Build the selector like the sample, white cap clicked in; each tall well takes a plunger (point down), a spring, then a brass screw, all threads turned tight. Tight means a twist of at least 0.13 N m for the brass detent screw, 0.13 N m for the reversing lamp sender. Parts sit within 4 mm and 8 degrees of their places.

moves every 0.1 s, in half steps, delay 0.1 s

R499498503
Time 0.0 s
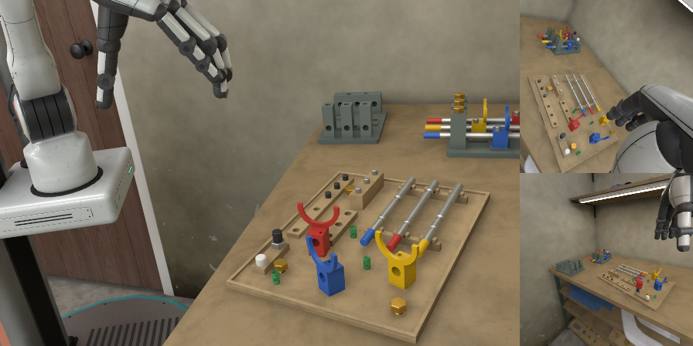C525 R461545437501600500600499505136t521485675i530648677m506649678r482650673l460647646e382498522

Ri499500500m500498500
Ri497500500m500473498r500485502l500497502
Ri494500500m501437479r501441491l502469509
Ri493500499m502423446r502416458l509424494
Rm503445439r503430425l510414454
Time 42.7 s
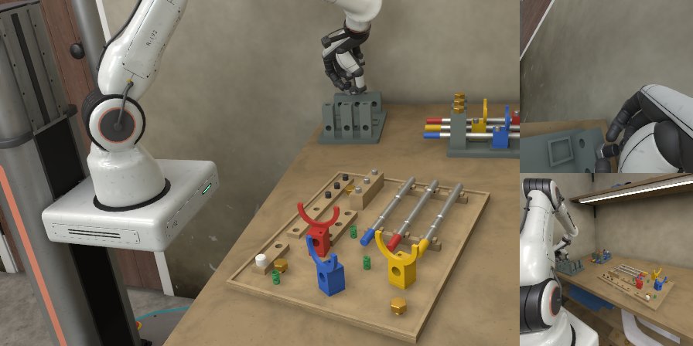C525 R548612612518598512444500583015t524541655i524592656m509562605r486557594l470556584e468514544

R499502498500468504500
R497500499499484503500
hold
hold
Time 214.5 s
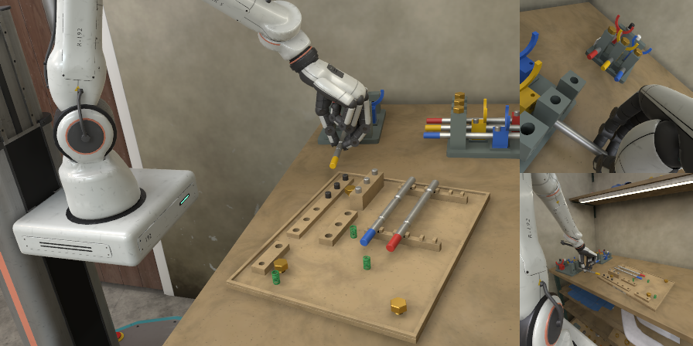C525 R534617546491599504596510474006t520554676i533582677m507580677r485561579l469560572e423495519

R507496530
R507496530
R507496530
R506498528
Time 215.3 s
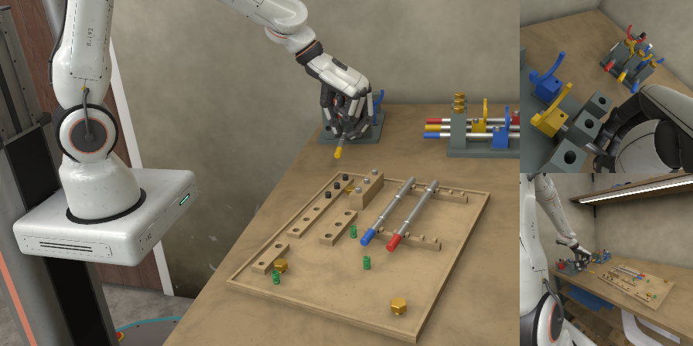C525 R537617557491599504596510474006t520554676i533582677m507580677r485561579l469560572e428497523

hold
R499498498t503528489i497484494m500486493
Rt501510497i499495498m500495498
Rt500499500i500501500m500501500
R497496499t500499500
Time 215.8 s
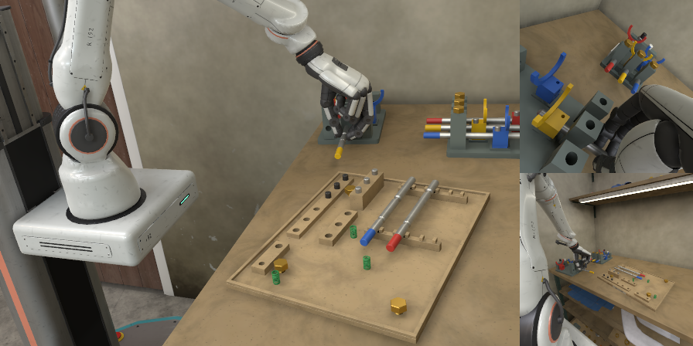C525 R537617557491599505596510474008t520552676i533583678m507581678r485561579l469560572e428497523

Rt500499500i500502500m500502500
Rt500499500i500502500m500502500
Rt500494500i500505500m500505500r500499502l500499502
Rt501494500i500505500m501505500
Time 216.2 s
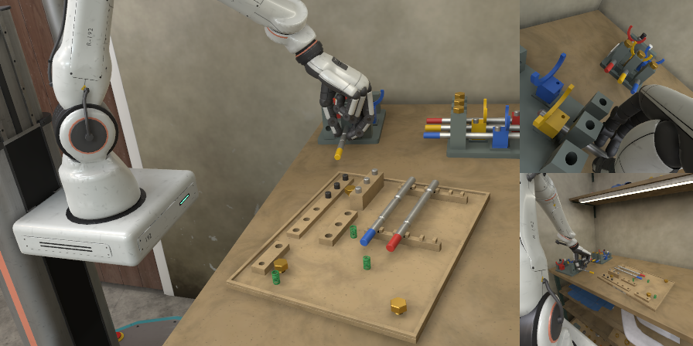C525 R537617557491599505596510474014t520550676i533586678m507584678r485561579l469560572e427497523

Ri500502500m501504500r500497509l501497507
Rm501502500r500498506l502497509
Ri501499500r501497506l501498507
Rr500498505l500500504
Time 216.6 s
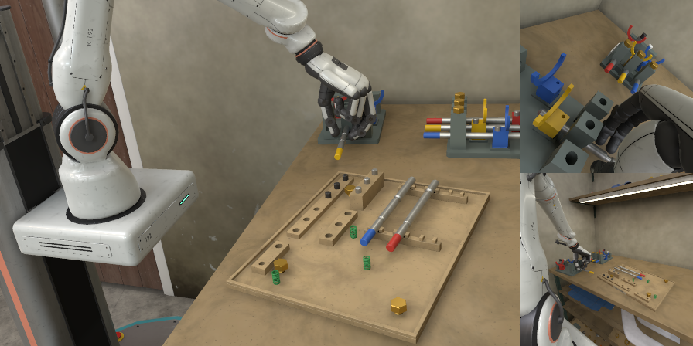C525 R537617557491599505596510474021t521545676i533588678m508588678r486558588l469556581e428497523

Rl500500503
Rr500500503
Rr500501502
R498498496r500501502
R495498485
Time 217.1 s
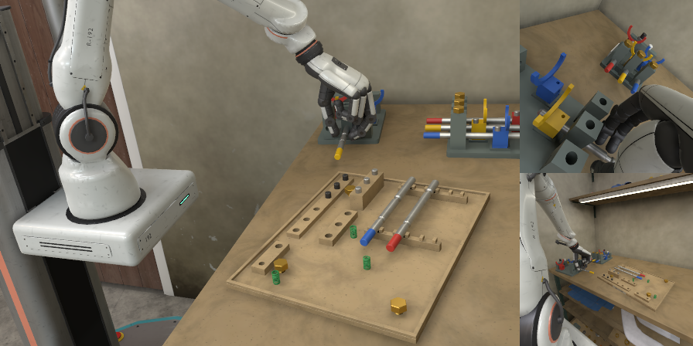C525 R537617557491599505596510474022t521545676i534588678m508588678r486557592l469556584e427497523

R489498472500502500500
R487500466
R488500464
R490498465
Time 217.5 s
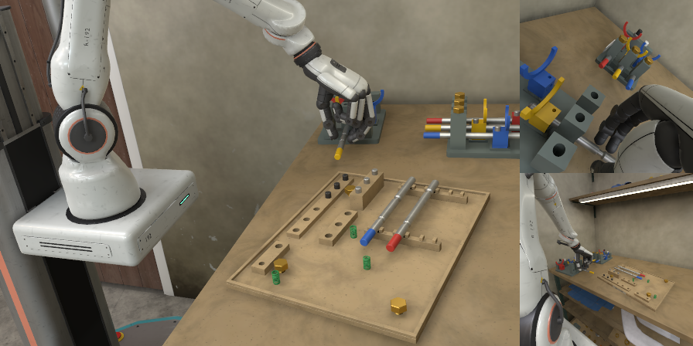C525 R535617551491599505596510473022t521545676i534588678m508588678r486557593l469556584e425496521

R488500464
R489500466498502501500
R489500466
R489500466
